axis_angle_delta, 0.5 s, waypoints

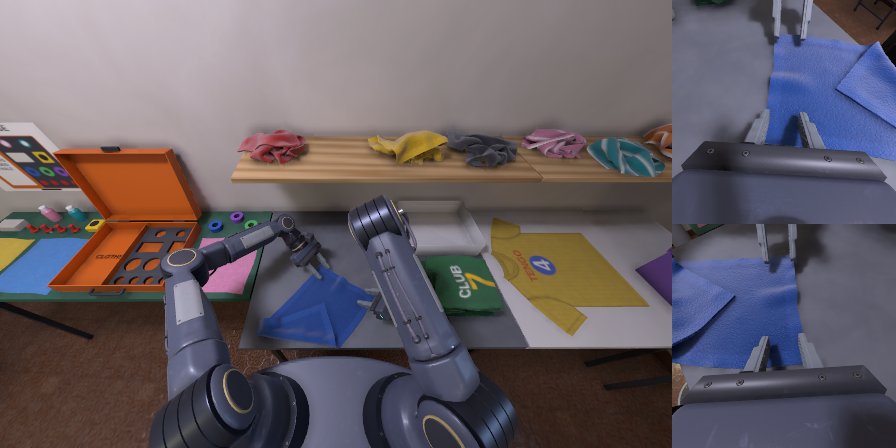R 380 -98 28, 40 61 -68, 83 -55 0, 41. L 483 53 28, -40 -61 -68, -83 56 -1, 41. Base. Head 0 48. Camera 52 1 771, 67 0 -74, 0 -100 0

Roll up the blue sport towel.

right position: 0.0 0.0 -0.4; rotation: 0.54 -0.51 -0.67 0.6
left position: 0.0 0.0 -0.4
base: 0.0 0.0 0.0
head: 0.1 0.0
